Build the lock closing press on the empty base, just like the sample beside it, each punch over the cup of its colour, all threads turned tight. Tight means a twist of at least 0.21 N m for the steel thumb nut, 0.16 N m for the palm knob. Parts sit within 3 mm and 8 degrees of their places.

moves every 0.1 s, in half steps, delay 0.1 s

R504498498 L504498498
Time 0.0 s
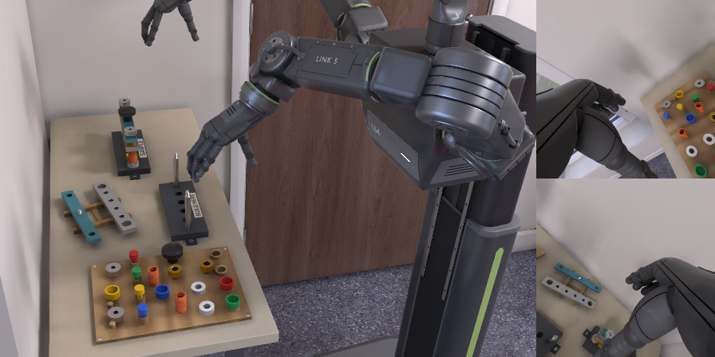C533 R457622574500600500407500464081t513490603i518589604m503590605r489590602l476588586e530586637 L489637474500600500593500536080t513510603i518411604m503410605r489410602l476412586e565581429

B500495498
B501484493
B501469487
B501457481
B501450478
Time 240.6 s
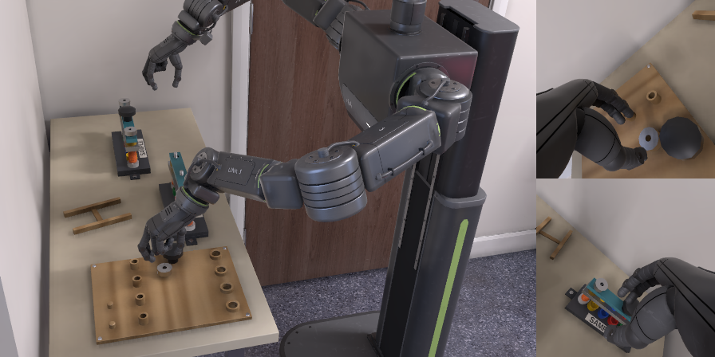C533 R447662606500600500404500473035t513515604i520563605m505563605r492534555l482533550e514614674 L460701497500600500593500536038t513485604i520435606m505435605r492466556l482467550e531630453

L499550503t500498500i500503500m500502500
L500546500t500496500i500505500m500505500
L502536499t500496500i500506500m500505500
L502518499t500496500i500506500m500505500
Lt500496500i500506500m500505500
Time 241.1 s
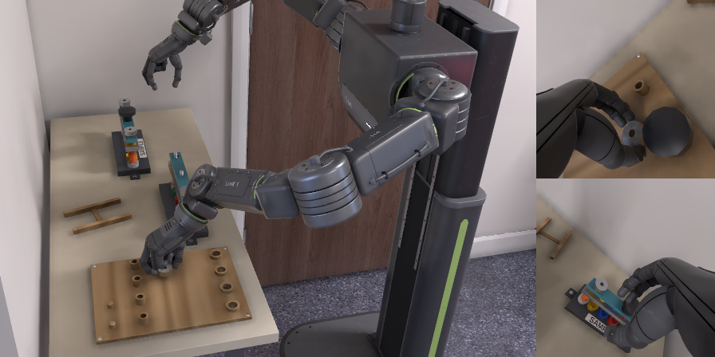C533 R447662606500600500404500473035t513515604i520563605m505563605r492534555l482533550e514614674 L460710497500600500593500536029t513482604i520441606m505440605r492466556l482467550e530634455

Li500506500m500505500
L502500499t500501500i500501500m500505500
Lt500495499i499503499m500501499r500500499
Lt501488497i499505498m500503498r500500498l501500498
Lt502482496i499507498m500505498r500500497
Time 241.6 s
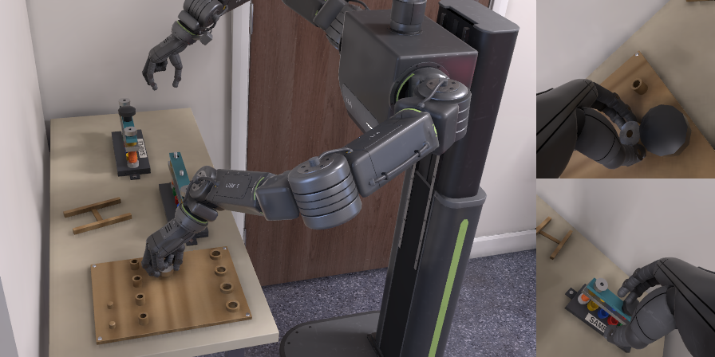C533 R447662606500600500404500473035t513515604i520563605m505563605r492534555l482533550e514614674 L460711497500600500593500536025t512482604i520445606m505444605r492466555l482467550e530635455

L502492499t502484496m500506498
L502480499i499508498m500507498r500500498l500500498
L502458505r500500498l500500498
L502430519500498500500r500500498
L501410541500496500500r500500498l500500498e483452512
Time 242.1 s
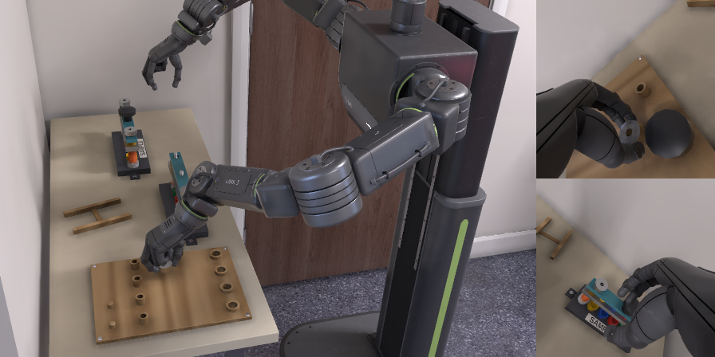C533 R447662606501600500404500473035t513515604i520563605m505563605r492534555l482533550e514614674 L460707498500600500593500536023t513480604i520445606m506443605r492466552l482466547e530634455

L498402569500494500500e466448531
L496408594500494500500r500500498l500500498e447432559
L496420609500492500500e439416580
L496432618499492498500e435406604
L497442624500490500500r500499499l500499499e439410619
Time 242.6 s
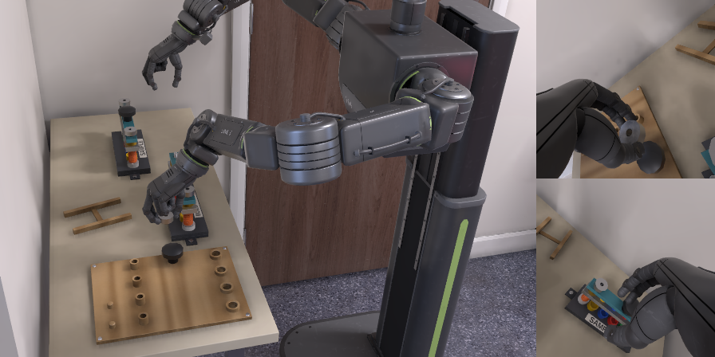C533 R447662606500600500404500473035t513515604i520563605m505563605r492534555l482533550e514614674 L459688515500600500592500540023t513480604i520445606m506443605r492467549l482466544e523621462

L496452629500490500500e448428624
L495458631500492500500e456442632
L495466631500492500500r499499499l500499499
L494472634500492500500e465508618
L497482635500492500500e470532614
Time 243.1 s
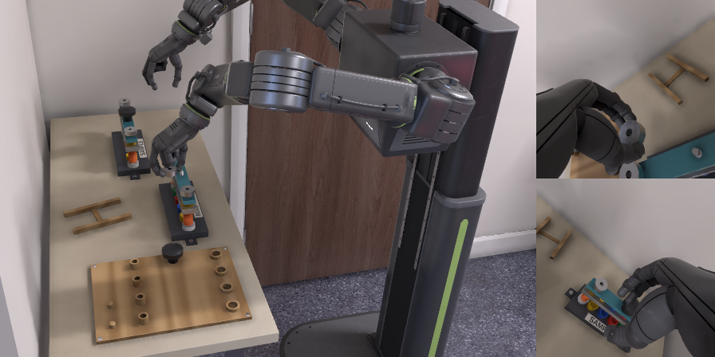C533 R447662606500600500404500473035t513515604i520563605m505563605r492534555l482533550e514614674 L458679542500600499589500546023t513480604i520445606m506443605r492465548l482465543e512606488

L496492633500492500500e478532622
L497504624501492502500r500499499e489522623
L497518606e495526612
L500528579
L503530545
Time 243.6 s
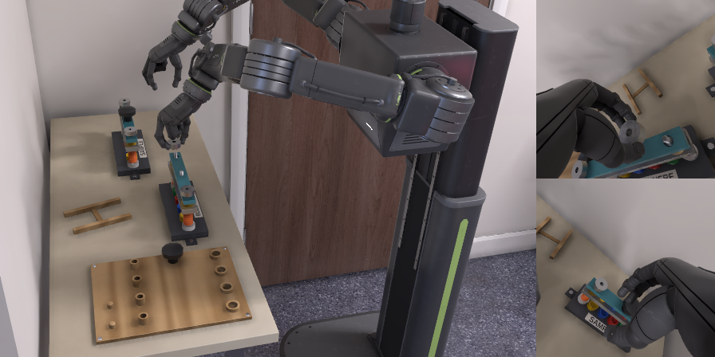C533 R447662606500600500404500473035t513515604i520563605m505563605r492534555l482533550e514614674 L457680569501600499586500551023t513480604i520445606m506444605r491464547l482465543e509611514

L501526517
hold
hold
hold
L504498498
hold
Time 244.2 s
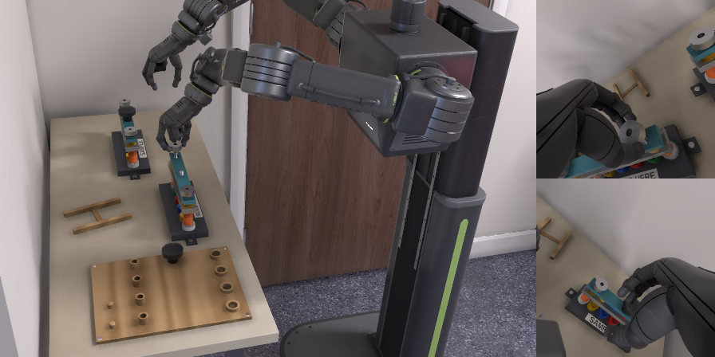C533 R447662606500600500404500473035t513515604i520563605m505563605r492534555l482533550e514614674 L457684573500600499586500551023t513480604i520445606m506444605r491464547l482465543e508615520

L504500498
L503504497500498500500
L503508497
L501510497
L502510499e499518498
L502510499e499518498
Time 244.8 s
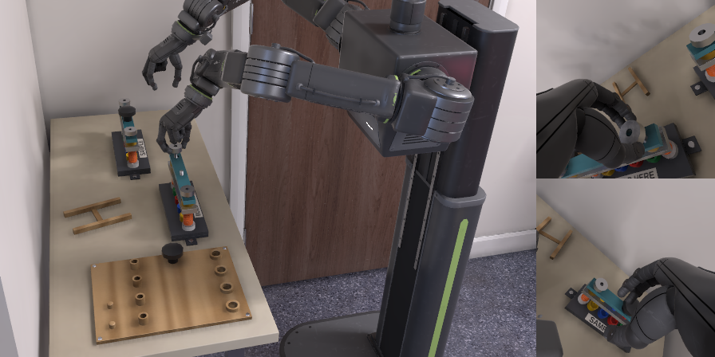C533 R447662606500600500404500473035t513515604i520563605m505563605r492534555l482533550e514614674 L457685573500600499585500552023t513480604i520445606m506444605r491464547l482465543e508616520

L504510498e499516498
Le501504502
hold
hold
L502498499
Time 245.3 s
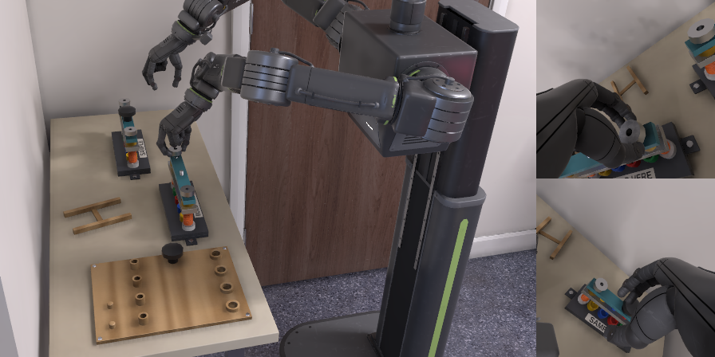C533 R447661606500600500404500473035t513515604i520563605m505563605r492534555l482533550e514614674 L457687573500600499585500552023t513480604i520445606m506444605r491464547l482465543e508618520

hold
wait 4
L504500498502524499500e497512469
L505500498502550499500t502477493i498513496m499511495r500500501e494522442
L505500498504580498500t503468487i497518494m499516493e492546409
Re500498500 L504498500502600499500t503467486i497518493m499516492e499566395
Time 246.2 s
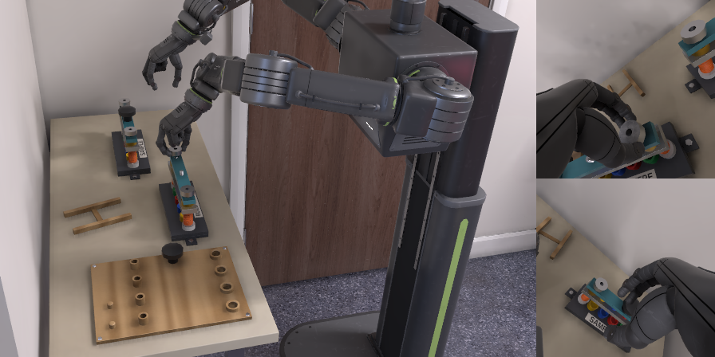C533 R447662606500600500404500473035t513515604i520563605m505563605r492534555l482533550e514614674 L457687573500600500591500542022t513479604i520445606m505444605r491464547l482465543e508619516

L504498500503612501500i498519493r500499499e506582392
L504498498501616502500i498519493e513578407
L504500498501618502500
L504500500501618502500
L504498500503618501500
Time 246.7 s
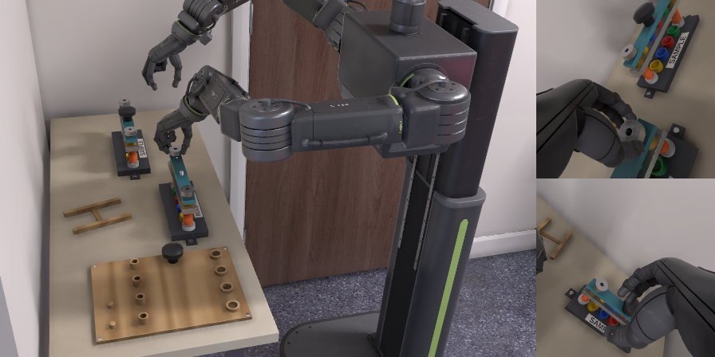C533 R447661606500600500404500473035t513515604i520563605m505563605r492534555l482533550e514614674 L457687573501600499594499465021t513478604i520445606m505444605r492464547l482465543e508633496

L504498498502618499500
L504498498502618499500
L504498498502618499500
L504498500504618498500e492526569
L504500500502616499500t502475491i498515495m500512495e486500596
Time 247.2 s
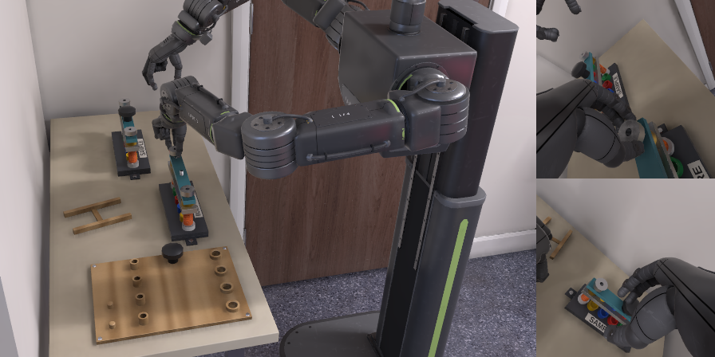C533 R447662606500600500404500473035t513515604i520563605m505563605r492534555l482533550e514614674 L457687573501600498535498406021t513478604i520444606m504444605r492464547l482465543e510638494

L504500500503604501500t500491498i499505499m500504499e487480607
L504498500503578501500t500501500i500499500m500499500
L502498499501516502500i500498500
L503500501501456502500t500501500i500498500m500498500
L497498508501432502500i500497500m500497500
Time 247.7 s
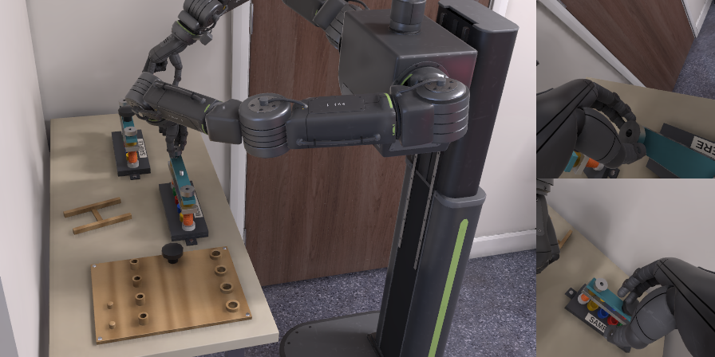C533 R447662606500600500404500473035t513515604i520563605m505563605r492534555l482533550e514614674 L457687573501600500472500404026t514482605i520443606m504443605r492464547l482465543e508637510

L487498515503440501500t500502499i500496500m500496500
L469496518500456500500t500502499m500499500
L456498509500462500500
L471498474500464500500e502490479
L497498440501464502500t500497500e507482427
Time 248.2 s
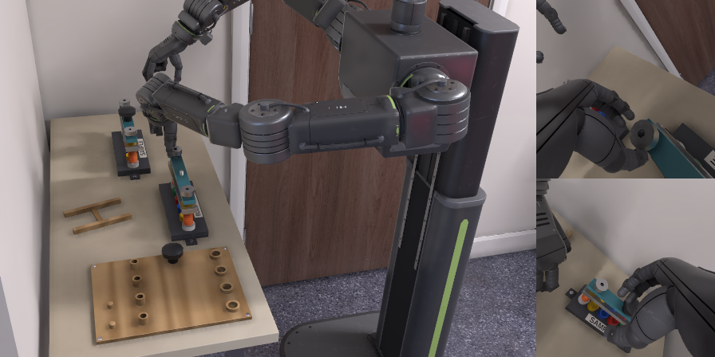C533 R447661606500600500404500473035t513515604i520563605m505563605r492534555l482533550e514614674 L452687576501600500512499401034t513487604i520439606m504440605r492464547l482465543e508636505

L536498444499464503500m500499500r500500501l500501501
L563498480501466502500t500498501r500502505l500502504
L580498517500466500500m501499501r500501504l500501503
L583500538501466497500i501507499
L549500555499466498500i501511499r500500502l501500501e493460527
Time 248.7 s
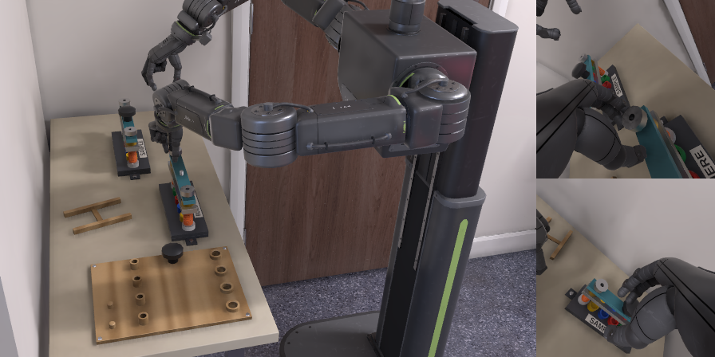C533 R447662606501600500404501473035t513515604i520563605m505563605r492534555l482533550e514614674 L457687570500600500538500408037t513483604i519430606m504437605r492465551l481466546e509629490

L501498561500466500500m501509498e487484559
L458498534500466500500i500501500m500504499l500500501
L438500495502466499500i500499500m500500499r500500502l500500501
L434500460500466500500m500499500l500500501
L443498442501464502500t498499500l500500501
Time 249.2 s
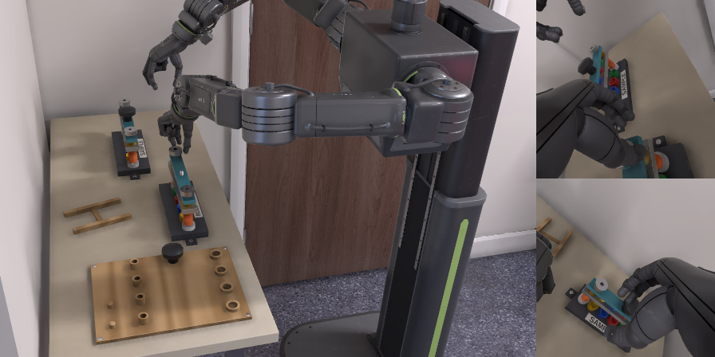C533 R447662606500600500404500473035t513515604i520563605m505563605r492534555l482533550e514614674 L458687578501600500560499420030t514483605i520440605m505440605r492465553l482466547e508625497

L480498432499464503500l500500501
L522500437501464502500t490489499r500501501l500500501
L554500478500466500500e507466473
L561496523500466500500t500499499l500500501
L557498558500466500500t501501500r500500501
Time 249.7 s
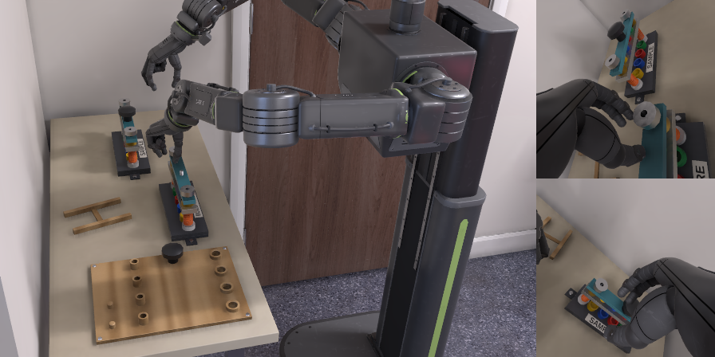C533 R447662606501600500404501473035t513515604i520563605m505563605r492534555l482533550e514614674 L455687567500600501579500438030t512482604i520439605m505439605r492466555l482466548e510622490

L547500575500466500500e486514561
L509498568500466500500i501511499l501501501e486542566
Re497498497 L467498548500466500500m501509498e488560567
L446498502500464500500i500501500m500504499e495566537
L454502457499464498500i500499500m500501500e503560497
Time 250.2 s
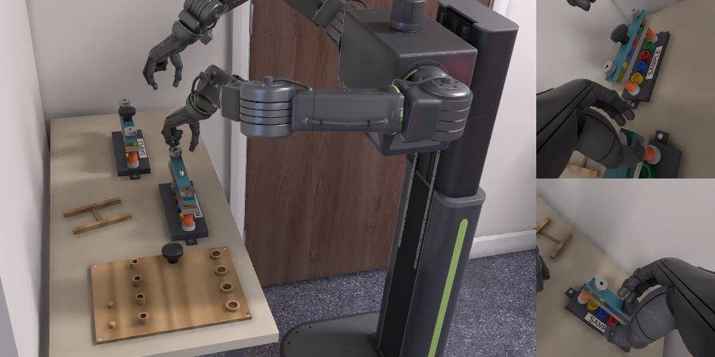C533 R447661606500600500404500473035t513515604i520563605m505563605r492534555l482533550e514613674 L459687579500600500592500461031t512483604i520440605m505439605r492466556l482467550e507625500

L471502425500464500500
L487500418500464500500
L522500431499464503500t491495499m500499500
L555500462500466500500t491489499e504488474
L558500511500468500500t498496499e495488522
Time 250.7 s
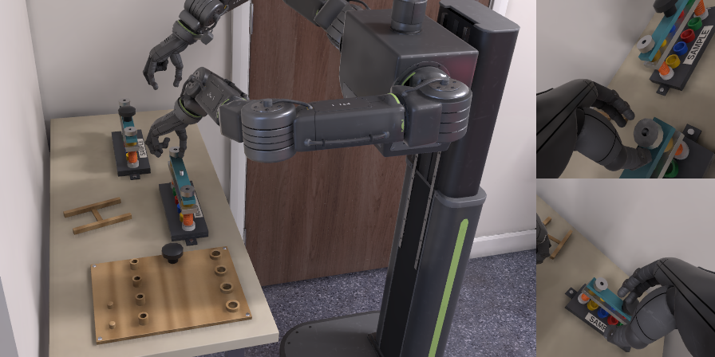C533 R447661606500600500404500473035t513515604i520563605m505563605r492534555l482533550e514613674 L454687568500600501599500486034t514486605i520440605m505439605r492466556l482467550e509632495

L536498552500470500500t500499500
L515498579
L505500585499492498500
L478500563i500509500
L452500526m501509499
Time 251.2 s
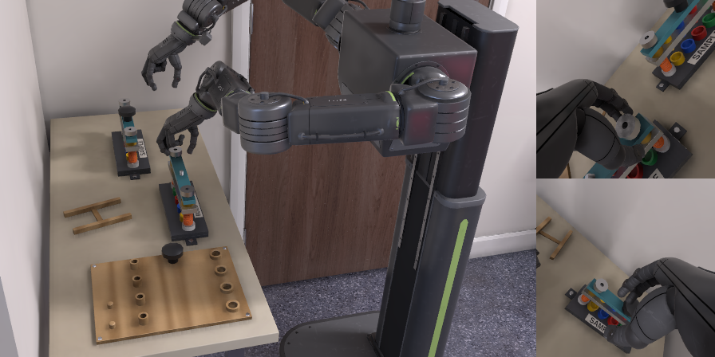C533 R447662606501600500404501473035t513515604i520563605m505563605r492534555l482533550e514613674 L459687576500600501600500505036t512482604i520436605m504431606r492466556l482467550e507632505

L453498477t501500500i500501500
L475498443i500499500m500501500e502496460
L496500423501500502500e503490433
L508498420e504486430
L534498439t491496500e506474436
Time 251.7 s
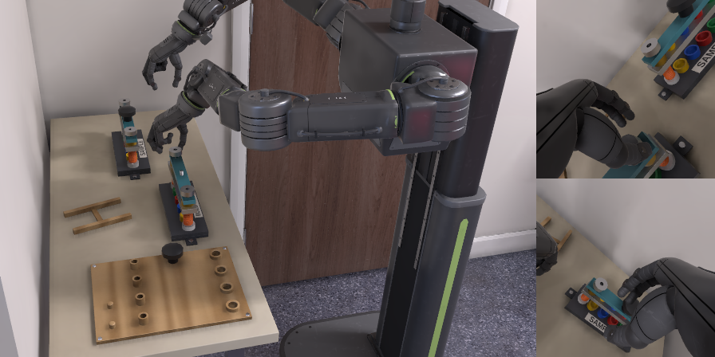C533 R447662606501600500404500473035t513515604i520563605m505563605r492534555l482533550e514613674 L453687574501600501600499505034t522486604i520439605m505439605r492466556l482467550e507632505

L556500468t490489500e504474461
L552500518t496495500e500500504
L531500554t499499500e495520544
L510498577t501501500e494524569
L500500583e495514577
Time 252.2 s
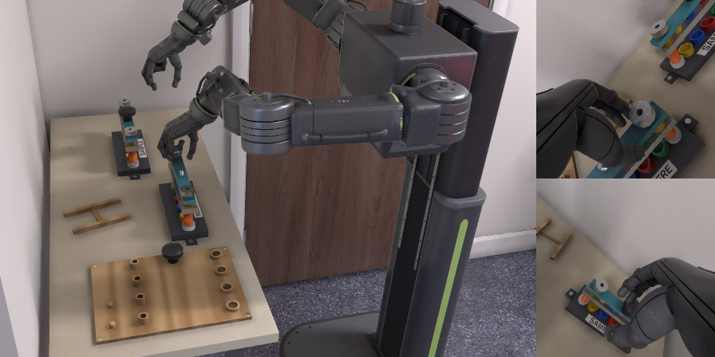C533 R447661606500600500404500473035t513515604i520563605m505563605r492534555l482533550e514613674 L460687569500600500600500506032t511482605i519435606m505439605r492466556l482467550e508630499

L475500562i501510499
L451500528i500506499m501509499
L453498479i500501500
L476498443m500501500
L495498421
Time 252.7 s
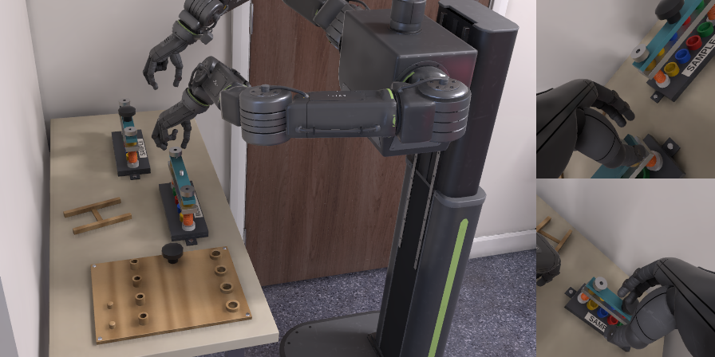C533 R447661607500600500404500473035t513515604i520563605m505563605r492534555l482533550e514613674 L454688579501600500600499505030t512483605i520440605m505439605r492466556l482467550e507632510

L508498420e505488428
L532498440t491495499e505468443
Re501502502 L557498466t491489499e503454463
L558500492t497495499e502460484
Lt500499500
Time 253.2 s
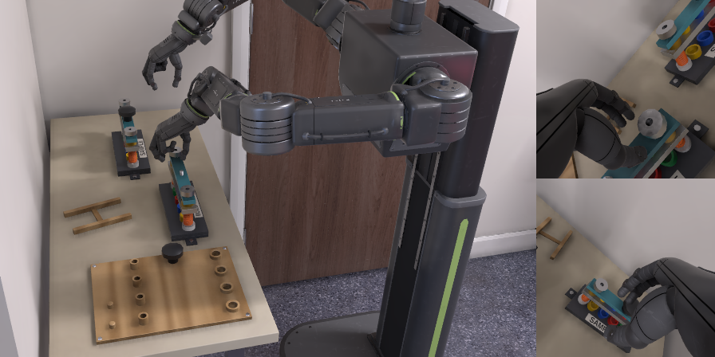C533 R447661606500600500404500473035t513515604i520563605m505563605r492534555l482533550e514613674 L457687566500600501600500505031t512483604i520439605m505439605r492466556l482467550e508628497

hold
hold
hold
hold
hold
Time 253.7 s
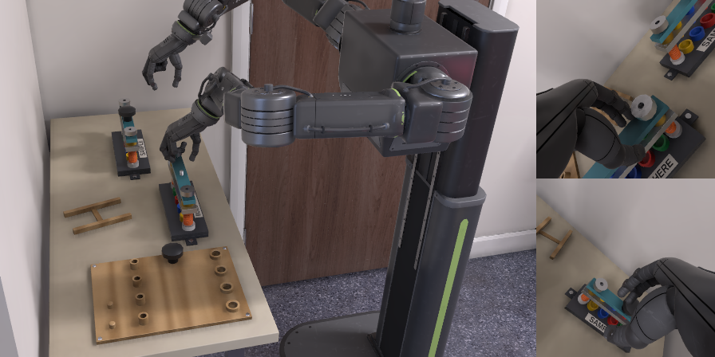C533 R447662606500600500404500473035t513515604i520563605m505563605r492534555l482533550e514614674 L461688566500600500600500505030t512482604i520439605m505439605r492466556l482467550e508625496

L499498527e496524526
L496498554e494536551
Re497502499 L497498576e492532569
L498498584i501503500e494518579
L477500565i501510499e497518567
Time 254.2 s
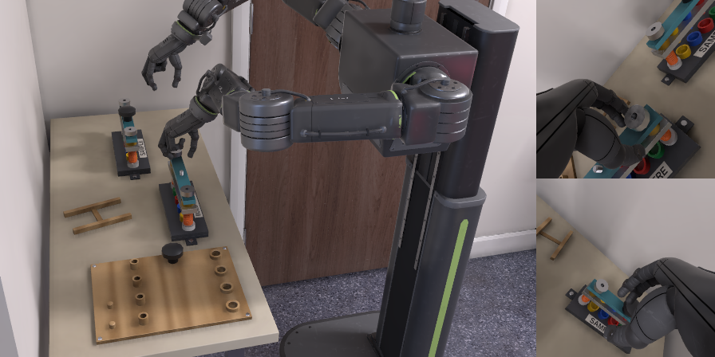C533 R447661605501600500404501473035t513515604i520563605m505563605r492534555l482533550e514613674 L460688571500600500600500506035t512482604i519431606m505438606r492466556l482467550e507629502

L452498530e501526541
L453498479i501501500m500505499e503530497
L476500441m500501499e504520455
L494500419i500499500e504502430
L508500420t498500500m500499500e507498427
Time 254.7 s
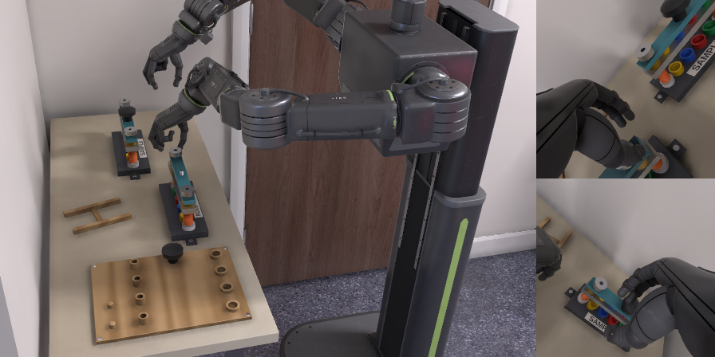C533 R447661606500600500404500473035t513515604i520563605m505563605r492534555l482533550e514614674 L453688577501600500600499505030t514483605i520440605m505440605r492466556l482467550e507634508

L534500439e508498435
L557500470t490489499e507502457
L554502517t497495499e500504504
L529500555t500499500e495502542
L510500577e491500572
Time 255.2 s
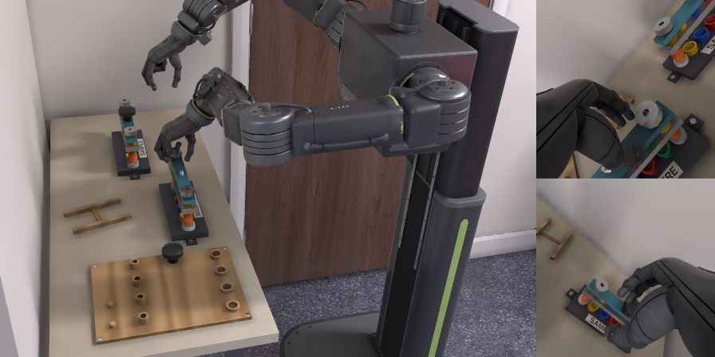C533 R447662605501600500404501473035t513515604i520563605m505563605r492534555l482533550e514614674 L459688567500600501600500505030t511482604i520439605m505439605r492466556l482467550e509633496

L500498583e493506582
L476498563i501510499e497506567
L451498528i500506499m501509499e499504547
L453498479i500501500
L474498442m500501500
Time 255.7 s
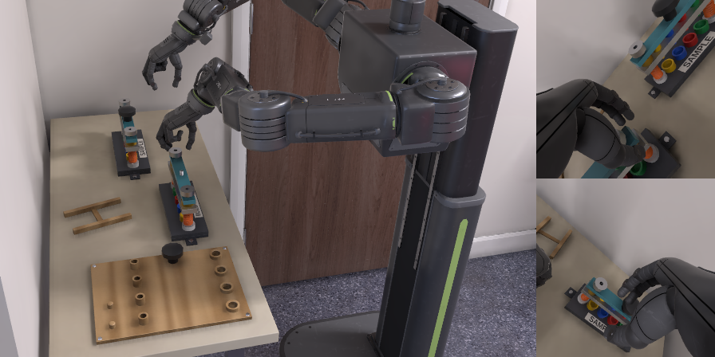C533 R447662607500600500404500473035t513515604i520563605m505563605r492534555l482533550e514614674 L456688580501600500600499505031t512482605i520440605m505438605r492466556l482467550e507634510

L495498421
L508498420
L534500439
L555500471t491489499
L552500518t498496499e500500504
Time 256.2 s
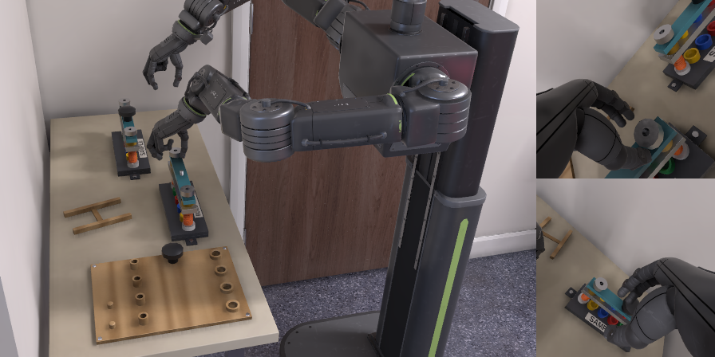C533 R447661606500600500404500473035t513515604i520563605m505563605r492534555l482533550e514614674 L455688567500600501600500505034t514486605i520439605m505439605r492466556l482467550e508634498

L529498555t500499500e494498544
L510498577e491496572
L500500583t501501500
L475500562i501510499
L451498528i500506499m501509498
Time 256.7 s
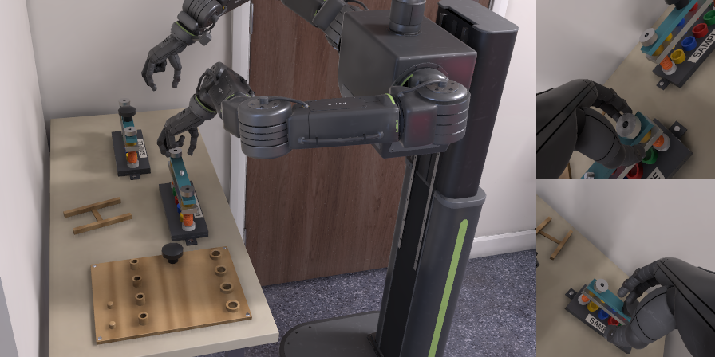C533 R447662606501600500404501473035t513515604i520563605m505563605r492534555l482533550e514614674 L459688575500600500600500506036t512482604i520435606m504431606r492466556l482467550e507633505

L453496479i500501500m501505499
L475498443m500501500
L495500421i500499500
L508500420i500499500e507496427
L533500437t491497500e508494435
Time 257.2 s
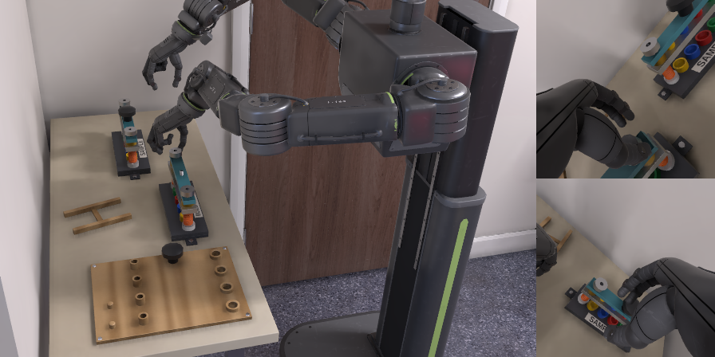C533 R447662606500600500404500473035t513515604i520563605m505563605r492534555l482533550e514614674 L453688574500600501600499505033t522485604i520440605m505439605r492466556l482467550e508634505

L555500467t487490500e505492458
L551500516
L529498555t499499500
L509498579
L501498585
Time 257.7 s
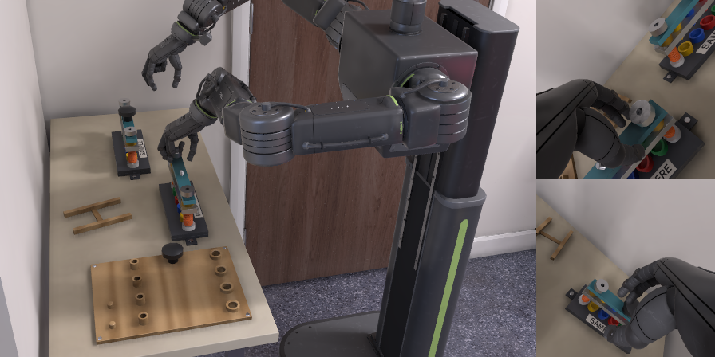C533 R447662605501600500404501473035t513515604i520563605m505563605r492534555l482533550e514614674 L460688568500600500600500506031t512482605i518437605m505439605r492466556l482467550e508634498

L477498565i502509500
L453498532i501507500
L461498487i500502500m501506499
L489498457m501501500e501496467
L514498452i500499500e500492456
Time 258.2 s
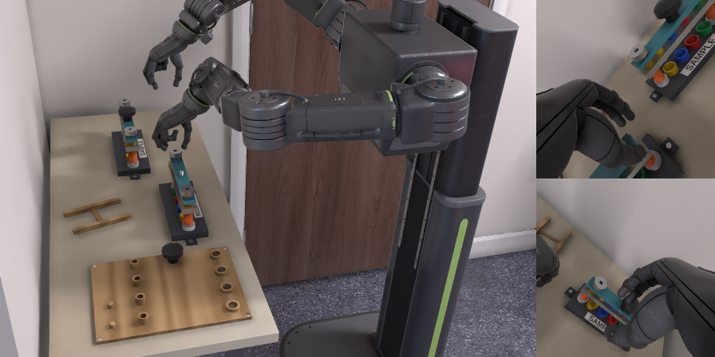C533 R447661607500600500404500473035t513515604i520563605m505563605r492534555l482533550e514614674 L454688580501600500600499505030t512482605i520440605m505439605r492466556l482467550e508635510

L522498466t500497500i500503500m500503500
L519498483t498499500i500505500m500505500
Li500505500m500505500
Li500505500
Lt501491498i499505499m499504498r500500499
